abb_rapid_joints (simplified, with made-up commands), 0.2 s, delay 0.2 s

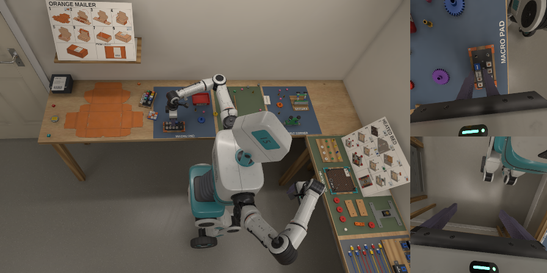R joints -11 136 45 120 -38 86 -128, 303 -217 1064, 0 0 -100, 0 100 0, 128. L joints 103 93 77 112 -90 -91 -25, -265 440 841, 1 0 -100, 0 -100 0, 27. Torso joints 275. Base. Camera -298 -581 2394, 13 50 -86, 99 -9 10
T_ROB_R: MoveAbsJ [-10.9,136.1,44.5,120.3,-38.3,86.4,-127.9], v10, fine, tool0;
T_ROB_R: g_MoveTo 128.0;
T_ROB_L: MoveAbsJ [102.7,93.3,76.7,112.0,-89.7,-91.3,-25.1], v10, fine, tool0;
T_ROB_L: g_MoveTo 26.9;
Set_torso [274.9];
Set_base [0.0,0.0,0.0];

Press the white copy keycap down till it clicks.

T_ROB_L: MoveAbsJ [101.1,93.0,75.3,112.4,-91.0,-94.0,-25.1], v60, fine, tool0;
T_ROB_L: g_MoveTo 22.9;
